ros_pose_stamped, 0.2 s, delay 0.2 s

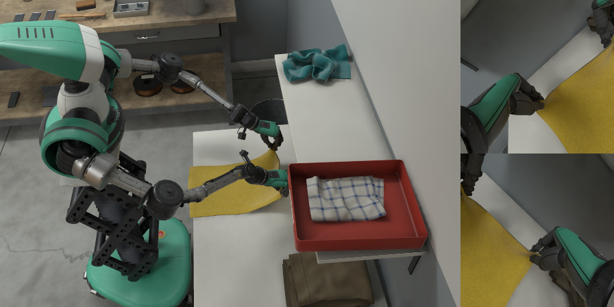R 654 -109 884, 21 3 -98, 96 18 21, 0, tips 18 39 125, 25 51 126, 3 46 125, -12 47 122, -27 49 110. L 655 102 888, 21 -4 -98, -96 17 -21, 0, tips 15 -39 126, 21 -52 126, 4 -52 126, -12 -47 122, -27 -49 109. Base. Camera 466 -1132 2241, 0 67 -74, 100 -7 -6
right_pose: {position: {x: 0.6543, y: -0.1089, z: 0.8839}, orientation: {x: 0.636, y: 0.764, z: 0.077, w: 0.072}}
right_gripper: {position: 0.0000}
right_thumb: {thumb_x: 0.0179, thumb_y: 0.0394, thumb_z: 0.1247}
right_index: {index_x: 0.0248, index_y: 0.0514, index_z: 0.1260}
right_middle: {middle_x: 0.0031, middle_y: 0.0456, middle_z: 0.1245}
right_ring: {ring_x: -0.0123, ring_y: 0.0471, ring_z: 0.1219}
right_little: {little_x: -0.0271, little_y: 0.0495, little_z: 0.1096}
left_pose: {position: {x: 0.6549, y: 0.1017, z: 0.8884}, orientation: {x: -0.639, y: 0.761, z: -0.083, w: 0.069}}
left_gripper: {position: 0.0000}
left_thumb: {thumb_x: 0.0154, thumb_y: -0.0386, thumb_z: 0.1259}
left_index: {index_x: 0.0211, index_y: -0.0516, index_z: 0.1260}
left_middle: {middle_x: 0.0037, middle_y: -0.0523, middle_z: 0.1260}
left_ring: {ring_x: -0.0124, ring_y: -0.0472, ring_z: 0.1218}
left_little: {little_x: -0.0271, little_y: -0.0493, little_z: 0.1095}
base: {forward: 0.0000, left: 0.0000, turn_left: 0.000}

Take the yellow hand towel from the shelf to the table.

right_pose: {position: {x: 0.6532, y: -0.1089, z: 0.8847}, orientation: {x: 0.636, y: 0.764, z: 0.077, w: 0.072}}
right_thumb: {thumb_x: 0.0176, thumb_y: 0.0603, thumb_z: 0.1162}
right_index: {index_x: 0.0201, index_y: 0.0375, index_z: 0.1200}
right_middle: {middle_x: 0.0043, middle_y: 0.0409, middle_z: 0.1222}
right_little: {little_x: -0.0271, little_y: 0.0494, little_z: 0.1096}
left_pose: {position: {x: 0.6539, y: 0.1017, z: 0.8892}, orientation: {x: -0.639, y: 0.761, z: -0.083, w: 0.070}}
left_thumb: {thumb_x: 0.0169, thumb_y: -0.0640, thumb_z: 0.1160}
left_index: {index_x: 0.0197, index_y: -0.0379, index_z: 0.1205}
left_middle: {middle_x: 0.0046, middle_y: -0.0452, middle_z: 0.1226}
left_ring: {ring_x: -0.0124, ring_y: -0.0480, ring_z: 0.1218}
left_little: {little_x: -0.0275, little_y: -0.0501, little_z: 0.1095}
base: {forward: 0.0393, left: 0.0000, turn_left: 0.001}
